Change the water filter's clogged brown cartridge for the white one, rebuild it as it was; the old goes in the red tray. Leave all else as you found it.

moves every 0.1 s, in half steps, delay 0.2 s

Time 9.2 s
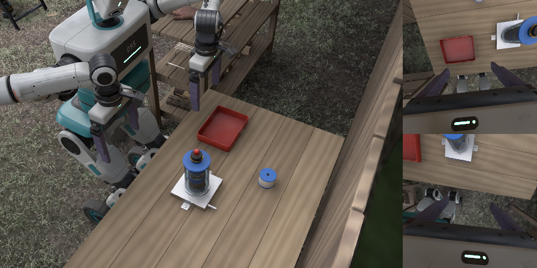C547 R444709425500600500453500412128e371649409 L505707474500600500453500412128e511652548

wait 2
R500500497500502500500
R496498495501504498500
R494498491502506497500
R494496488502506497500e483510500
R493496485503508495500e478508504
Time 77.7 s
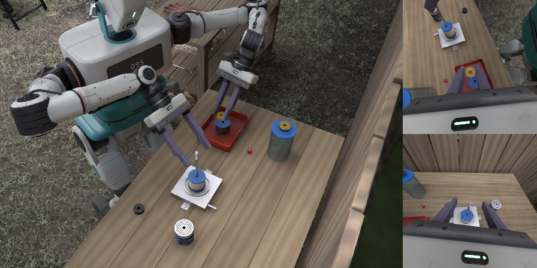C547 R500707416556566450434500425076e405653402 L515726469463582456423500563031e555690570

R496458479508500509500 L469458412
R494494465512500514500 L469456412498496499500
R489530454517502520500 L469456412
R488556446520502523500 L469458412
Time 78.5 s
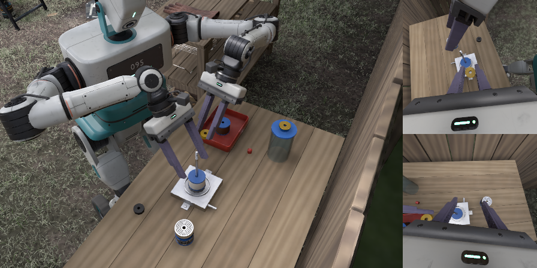C547 R495712398533589470433500426076e401658399 L500706427466582454420500560031e555678524

R483568442524502525500 L482486444500496500500
R485566444522502527500 L489498464
R485562446521500526500 L495504484
R487556450519500522500 L499504494497500500500
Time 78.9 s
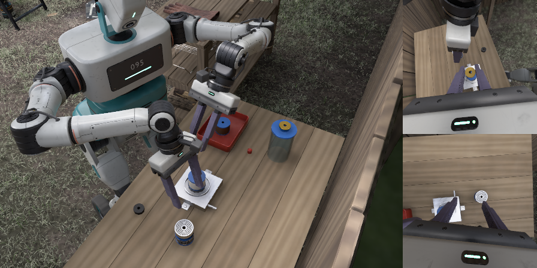C547 R492728385514598488433500426076e406667396 L496704416466582454419500559031e549674511

R488548456516502519500 L498502499497500500500
R491534468512502514500 L500500500
R496520482507500508500
R499508492
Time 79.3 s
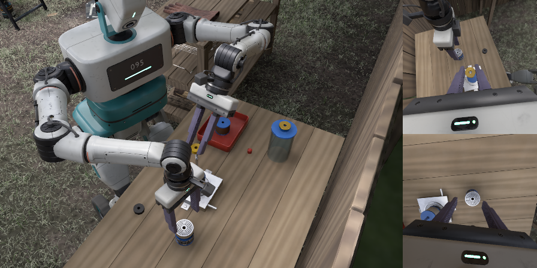C547 R489737377501600500432501426076e416674398 L496704416466582453419500559031e549675511

R500502497
hold
hold
hold
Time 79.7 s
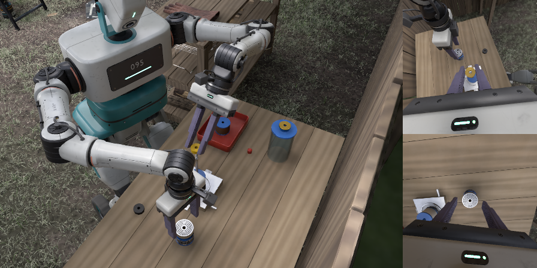C547 R489738377500600500432500426076e417674398 L496704416466582453419500559031e549675511

L500504500
L500508500
L500508500
L500508500
L500508500
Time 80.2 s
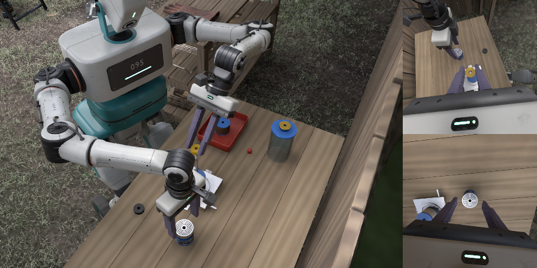C547 R489738377500600500432500426076e417674398 L496705416466582453419500559031e549676511

L500508500
L500508500
L502508501
L502506501
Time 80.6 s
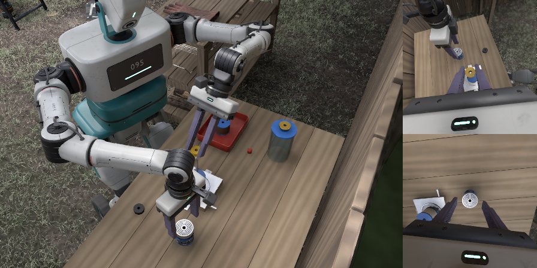C547 R489738377500600500432500426076e417674398 L496707416466582453419500559031e549677512

hold
hold
hold
R500510500 L500506500
R500526500 L500514500
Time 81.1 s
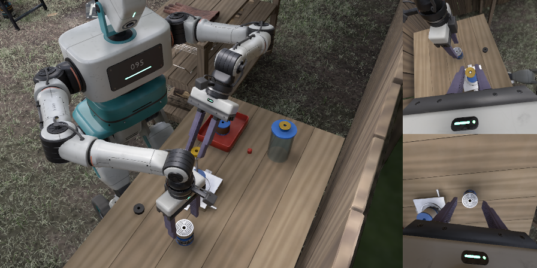C547 R489738377500600500432500426076e417674398 L496708416466582453419500559031e550677512

R498546499 L500530500
R498560499 L500542500
R501560498 L498552499e505516506
R501552498e504516498 L500558500e505520506
